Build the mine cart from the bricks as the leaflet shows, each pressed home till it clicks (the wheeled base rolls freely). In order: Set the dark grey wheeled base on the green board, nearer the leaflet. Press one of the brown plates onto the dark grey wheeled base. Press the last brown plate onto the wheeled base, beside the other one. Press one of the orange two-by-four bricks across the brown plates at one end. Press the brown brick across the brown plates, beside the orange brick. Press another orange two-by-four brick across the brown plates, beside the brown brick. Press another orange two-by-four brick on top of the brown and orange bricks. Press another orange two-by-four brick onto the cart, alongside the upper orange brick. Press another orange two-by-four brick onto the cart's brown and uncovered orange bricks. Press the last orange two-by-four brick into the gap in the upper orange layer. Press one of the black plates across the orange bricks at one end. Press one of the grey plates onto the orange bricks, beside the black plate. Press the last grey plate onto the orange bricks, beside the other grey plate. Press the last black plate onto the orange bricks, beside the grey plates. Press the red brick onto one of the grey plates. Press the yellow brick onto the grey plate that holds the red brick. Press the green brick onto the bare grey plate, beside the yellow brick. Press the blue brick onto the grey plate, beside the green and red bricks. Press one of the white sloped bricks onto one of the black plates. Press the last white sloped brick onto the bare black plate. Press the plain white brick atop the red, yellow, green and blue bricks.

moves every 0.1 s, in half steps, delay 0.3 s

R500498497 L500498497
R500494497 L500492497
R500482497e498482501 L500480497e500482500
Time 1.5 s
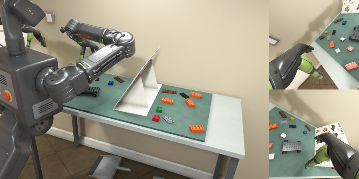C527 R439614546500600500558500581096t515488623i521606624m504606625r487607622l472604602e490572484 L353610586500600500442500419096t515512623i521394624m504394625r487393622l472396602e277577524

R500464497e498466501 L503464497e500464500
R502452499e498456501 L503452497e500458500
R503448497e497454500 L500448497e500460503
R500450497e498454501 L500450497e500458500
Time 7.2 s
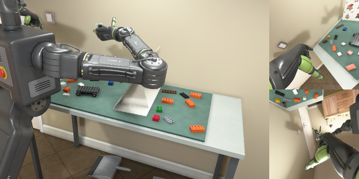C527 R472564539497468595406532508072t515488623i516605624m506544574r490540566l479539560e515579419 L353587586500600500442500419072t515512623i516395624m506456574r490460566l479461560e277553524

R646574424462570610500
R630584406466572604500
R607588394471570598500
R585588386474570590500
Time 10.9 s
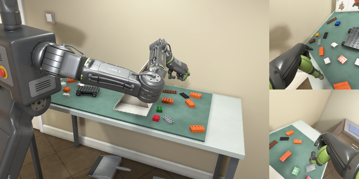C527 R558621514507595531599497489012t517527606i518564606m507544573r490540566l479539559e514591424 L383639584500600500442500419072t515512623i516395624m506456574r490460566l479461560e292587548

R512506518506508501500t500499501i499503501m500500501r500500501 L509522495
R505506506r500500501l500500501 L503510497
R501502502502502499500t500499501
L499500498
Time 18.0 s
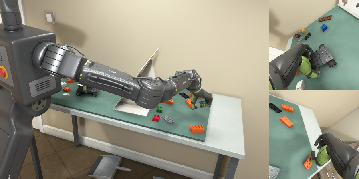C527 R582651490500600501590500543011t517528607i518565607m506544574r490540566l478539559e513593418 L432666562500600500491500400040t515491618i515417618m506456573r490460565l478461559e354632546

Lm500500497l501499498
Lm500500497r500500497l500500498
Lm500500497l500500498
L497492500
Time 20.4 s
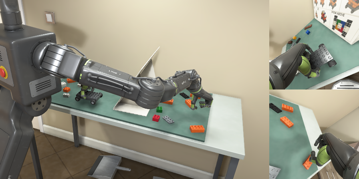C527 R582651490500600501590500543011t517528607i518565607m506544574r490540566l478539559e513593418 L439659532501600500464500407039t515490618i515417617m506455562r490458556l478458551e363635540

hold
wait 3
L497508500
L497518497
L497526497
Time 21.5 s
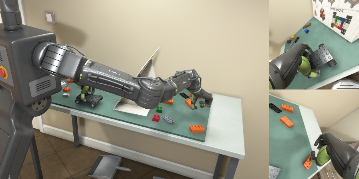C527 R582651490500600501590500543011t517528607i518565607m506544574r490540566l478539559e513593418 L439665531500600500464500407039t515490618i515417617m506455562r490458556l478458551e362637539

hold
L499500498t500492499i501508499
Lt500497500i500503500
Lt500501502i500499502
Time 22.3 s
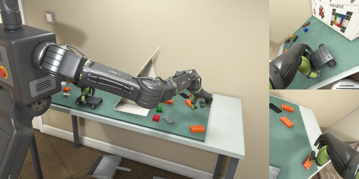C527 R582651490500600501590500543011t517528607i518565607m506544574r490540566l478539559e513593418 L439667531500600499464500407042t515492620i515414619m506455562r490458556l478458551e361637538

Lt503504501m500499507r500502507l500501504
Lt502503500m500500506l500501503
Lt499502500m500500505r500501505l500500502
L497496500m500501504r500500502
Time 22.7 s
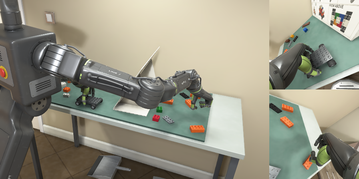C527 R582651490500600501590500543011t517528607i518565607m506544574r490540566l478539559e513593418 L439667531500600500464500407050t516497625i514408626m506456568r490459561l478460555e361637538

L497490500r500500502l501500502
L497482500
L497472500l500500502
L497468500l500500502e517490509
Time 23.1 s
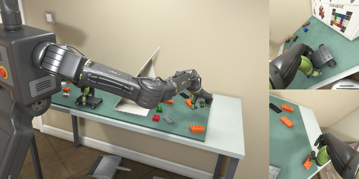C527 R582651490500600501590500543011t517528607i518565607m506544574r490540566l478539559e513593418 L439667531500600500464500407052t515499625i515408626m506456573r490460565l478460557e361637538

L497478500
L497492500
hold
hold
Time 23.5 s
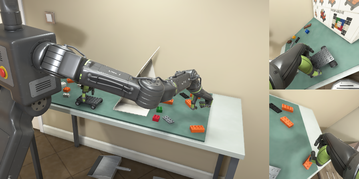C527 R582651490500600501590500543011t517528607i518565607m506544574r490540566l478539559e513594418 L439661531501600500464500407052t515499625i515408626m506456574r490460566l478460559e363636540

R493498503500496500500 L497486503t501496497i501506494
R486502508500490500500 L498474510500502500500t501491491i501509489
R477506516501484502500 L494470531500510500500t500488484i501512482
R469508522501480504500 L488472556500518500500t500490485i501510487
R460510530502474506500e500500503 L485476581500526500500t501489490i501510493
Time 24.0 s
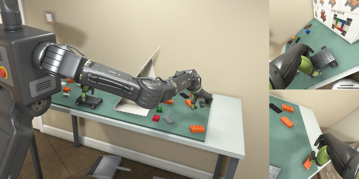C527 R581651491500600501589500545011t517528607i518565607m506544574r490540566l478539559e513594418 L439659532501600500464500407047t515496623i515413623m506456574r490460566l478460559e364635541

R453514535504468505500 L485482597500532500500t501489496i501510499
R453514535504466505500 L494484602500534500500t501490498i500505499
R452516536505466506500 L509484598500532500500t501492499i501505499e464454542
R453516535507466505500 L539484584502524499500t500502500i500502499e505460532
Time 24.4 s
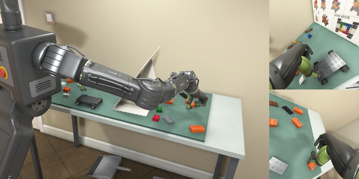C527 R574654496496600502580502560011t517528607i518565607m506544574r490540566l478539559e513594418 L437654546500600500449500414025t516482607i516426608m506456574r490460566l478460559e353628551

R453518535507468505500 L567486567500518497500t500503500i501504499m500500499r500500499l501500499
R457516532505470506500 L580490546499512498500t501500500i500503500m500500501r501500500l501501500
R463514527504472505500 L577492533500506500500t500497500
R469512522504478502500 L564496523t501496500i500501501m500500501r500500501
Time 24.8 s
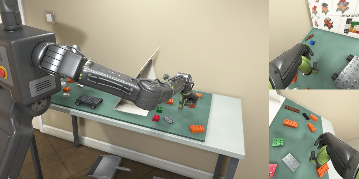C527 R564658505492600504562502579011t517528607i518565607m506544574r490540566l478539559e512597420 L443651566500600500432500427016t517475606i517432607m506456574r490460566l478460559e353620558

R473510517504484502500 L549500517502502499500t500499500i500502500
R480508511504490502500 L530504509t500496498i501505498m500500497r500499498l500499498
R488508507501494502500 L514506504t500500499i500501500m500500499r500499500l500499500
R494506502 L503504500t500499500i500498500m500500501
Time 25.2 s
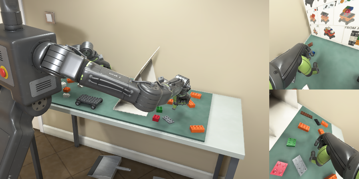C527 R558662510489599505547501588011t517528607i518565607m506544574r490540566l478539559e512600423 L458650573499600499429499430013t517474607i517434607m506457574r491460566l479461559e364617558

Li499497501m500500502r500500501l500500501
L499498498
hold
B501500501
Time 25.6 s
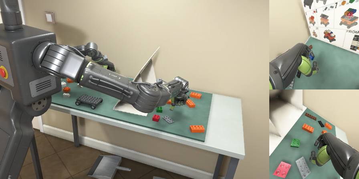C527 R555664512487599506542500591011t517528607i518565607m506544574r490540566l478539559e511601424 L462651575500600500428500430011t517472606i518435607m506457574r490459566l479460559e368617557

B507498507
B518495519
B529493531
B539491541
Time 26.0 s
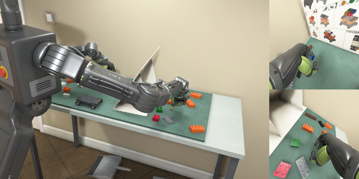C527 R555664514487599506541500591011t517528607i518565607m506544574r490540566l478539559e512601426 L462651575500600500429500430011t517471606i517434608m506457574r490459566l479461559e369617557

B545490547
B546489548
B543490545
B536492538
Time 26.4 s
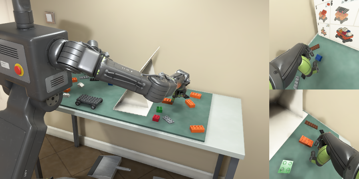C527 R559664544487599504531500595011t517528607i518565607m506544574r490540566l478539559e526602453 L460651595500600500438500422011t517471606i517434608m506457574r490459566l479461559e369616565

B525494528
B513497515
hold
hold
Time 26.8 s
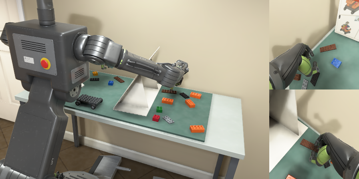C527 R560665576486599502519501598011t517528607i518565607m506544574r490540566l478539559e538601479 L455652615500600499447499415011t517471606i517434608m506457574r490459566l479461559e367617574

hold
hold
hold
hold
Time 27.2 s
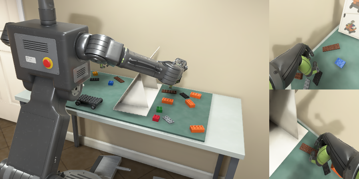C527 R559663576487599503518500598011t517528607i518565607m506544574r490540566l478539559e539601480 L453650614500600500448500415011t517471606i517434608m506457574r490459566l479461559e367617574

hold
hold
hold
hold
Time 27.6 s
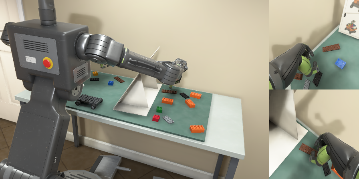C527 R559664578486599502518500598011t517528607i518565607m506544574r490540566l478539559e538601482 L454651615500600500448500415011t517471606i517434608m506457574r490459566l479461559e367616574

R498504501
R497512503
R496512502
R497506499
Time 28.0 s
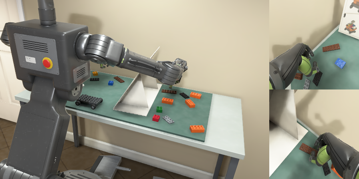C527 R559664577486599502518500598011t517528607i518565607m506544574r490540566l478539559e538602482 L454651615500600500448500415011t517471606i517434608m506457574r490459566l479461559e367617574

R499500498
R497498499
hold
hold
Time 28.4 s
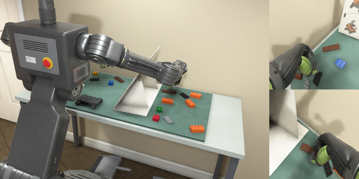C527 R559667578486599502518500598011t517528607i518565607m506544574r490540566l478539559e538603482 L454651615500600500448500415011t517471606i517434608m506457574r490459566l479461559e367617574

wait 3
R497508499500498500500
R497520497
R497522497
R497520499
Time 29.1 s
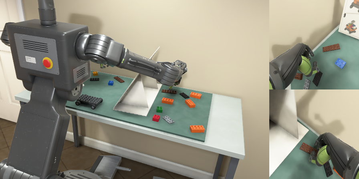C527 R559667578486599502518500598011t517528607i518565607m506544574r490540566l478539559e537603483 L454651615500600500448500415011t517471606i517434608m506457574r490459566l479461559e367617574

R497516499
R497510497
hold
hold
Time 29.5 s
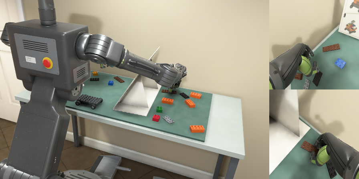C527 R559673578486599502517500598011t517528607i518565607m506544574r490540566l478539559e536606484 L454651615500600500448500415011t517471606i517434608m506457574r490459566l479461559e367617574

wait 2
Rt500505500i500496500
Rt500503499i500498499m500500499
Rt501505498i501495498m500500497r500500497l501500498
Rt501507497i501494497
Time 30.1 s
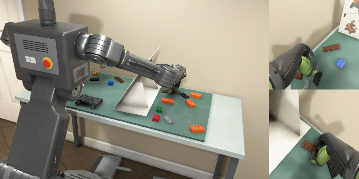C527 R559673578486599502517500598011t517529606i518565607m506544574r490540566l478539559e536606484 L454651615500600500448500415011t517471606i517434608m506457574r490459566l479461559e367617574

Rt501504499i501496499m500500497r500500497l501501497
Rt500502500i500498500m500500497r500500497
R497498499t500502499i500497499m500500497r500500497l500500498
Rt500503499i500496499m500500497r500500497l500500498
Rt501504498i501496498m500500497r500500497l500500498
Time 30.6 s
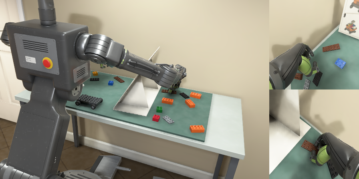C527 R559673578486599502517500598007t518531606i518564607m506544571r490540563l479540557e536606484 L454651615500600500448500415011t517471606i517434608m506457574r490459566l479461559e367617574

R497496499t501505498i501495498m500500497l501501498 L496498500
R497486499t501506497i501494497m500500497r500501497l500501498 L487498506
R497470499t500504498i500496498m500500497l500501498 L474500512
R497448499t500502499i500498499m500501498 L459502521
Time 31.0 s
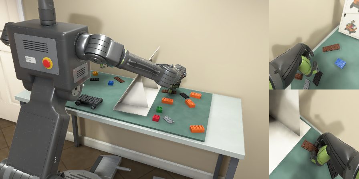C527 R559673578486599502517500598007t518531606i518563607m506544567r490540559l479540554e536606484 L454651615500600500448500415011t517471606i517434608m506457574r490459566l479461559e367617574

R497434499r500502499 L446504527
R497432499m500500501r500502500 L446506527
R497442499 L455508522499502498500
R499460498t500503499i501497499l500500501 L472510515
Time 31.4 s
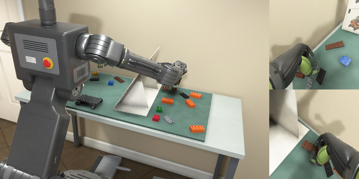C527 R559666578486599502517500598007t518531606i518563607m507544564r490541557l478541552e537604483 L448652619500600500448500415011t517471606i517434608m506457574r490459566l479461559e363617574

R499474498 L484510507
R497486499 L494506501
hold
L497498499
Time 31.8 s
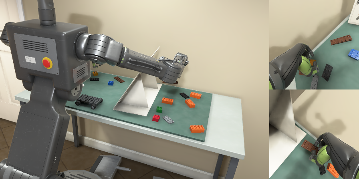C527 R559655578486599502517500598007t518531606i518563607m506544565r490543557l478541552e539599481 L440654623500600499447500415011t517471606i517434608m506457574r490459566l479461559e356617574

hold
B500500499
B497504491
B492511477
L494496496502500499500 B486519460
B481525447
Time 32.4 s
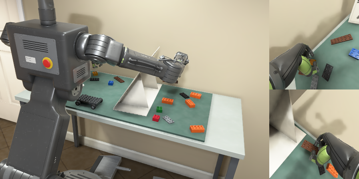C527 R559655577486599502518500598007t518531606i518563607m506544565r490543557l478541553e539598479 L440655623500600499447500415011t517471606i517434608m506457574r490459566l479461559e355617574

B478529438
R495494499502500499500 B478531434
B478532434
B479530438
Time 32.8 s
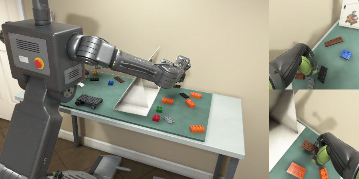C527 R560655554487599504531500595007t518531606i518563607m506544565r490543557l478541553e525598456 L448654615501600500436500423011t517471606i517434608m506457574r490459566l479461559e357617578

R500500503 B482525447
B486518460
B491511475
hold
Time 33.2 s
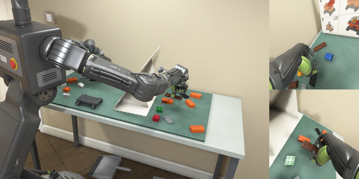C527 R556654523488599507547500588007t518531606i518563607m506544565r490543557l478541553e508599437 L456655603500600500424500435011t517471606i517434608m506457574r490459566l479461559e361617582

hold
hold
L499498499
hold
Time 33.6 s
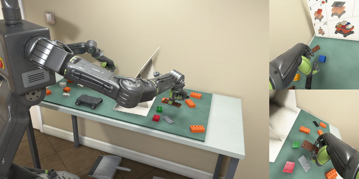C527 R553654509488599508554500584007t518531606i518563607m506544565r490543557l478541553e498599427 L460654597501600500418500442011t517471606i517434608m506457574r490459566l479461559e363617584

hold
hold
hold
hold
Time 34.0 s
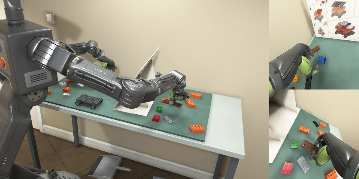C527 R554655509488599508554500584007t518531606i518563607m506544565r490543557l478541553e498599427 L461655597500600500419500442011t517471606i517434608m506457574r490459566l479461559e363617584

hold
R484494496500498500500 L503502508
R469492490 L512508519
R453490483500496500500 L527516533
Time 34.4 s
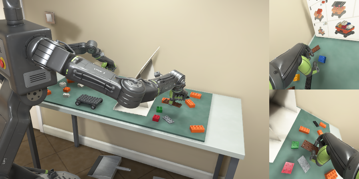C527 R553655509488599508554500584007t518531606i518563607m506544565r490543557l478541553e498599427 L460655597500600500419500442011t517471606i517434608m506457574r490459566l479461559e363617584

R436488478500492500500 L540522545500500500500
R417486472500490500500i500496498 L547526555
R404484468500490500500t500504499i500495498l501500499 L547530558500502500500
R397482467499488501500t501505499m500501499r499500499 L540528548
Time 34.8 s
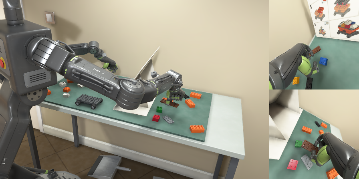C527 R548654507488599508552500585007t518531606i518563607m506544565r490543557l478541553e496597421 L464657601500600500419500442011t517471606i517434608m506457574r490459566l479461559e367617583

R397482467499488501500t501506498i501494498l500501499 L530522536
R397482467501488501500t501507497i501494497m500501498l500501499 L518518525
R396482465501488501500t501508496i502493496 L508514512
R396482465499488501500r500501499
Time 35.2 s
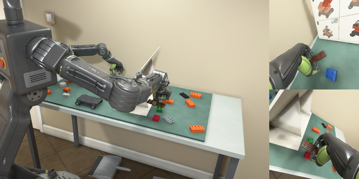C527 R526651499488599506545500590007t518531607i518563607m506545564r490543557l479541552e491588403 L475664614499600499418499443011t517471606i517434608m506457574r490459566l479461559e383612578

R396484468499488501500i502492496 L497498500
R395488478500490503500i501492496
R395494495500492503500
R399504520
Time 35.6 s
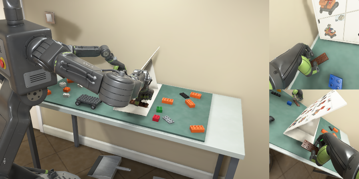C527 R506648492488599505538500593008t518531607i518563608m506545563r490543556l478542551e487579395 L478667617500600499418499443011t517471606i517434608m506457574r490459566l479461559e385611577

R407514544500498500500
R414520560t500507497i501493497
R419522566500502500500t500508497e529602571
R419520569t500505498i501495498 L497498500
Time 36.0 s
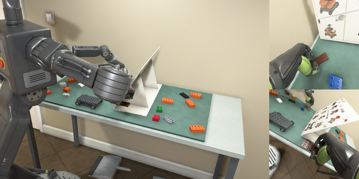C527 R481647492487599504532500595008t518531606i518563607m506545563r490543556l478542551e487580395 L477667617500600500418500443011t517471606i517434608m506457574r490459566l479461559e385611577

R420520571500502500500t501503498i501496498
R419522569500504500500m500499501r500499501l500499501
R422522566m500499502
R426520562501502499500t500504499
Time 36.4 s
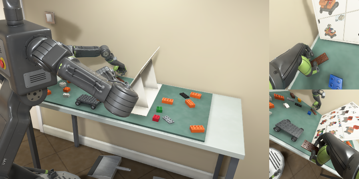C527 R466652505487599504533500595007t518532607i518563608m506545563r490543556l478542551e491597408 L477667617500600500418500443011t517471606i517434608m506457574r490459566l479461559e385611577

R433520555
R445518544
R457516534500502500500
R472514521
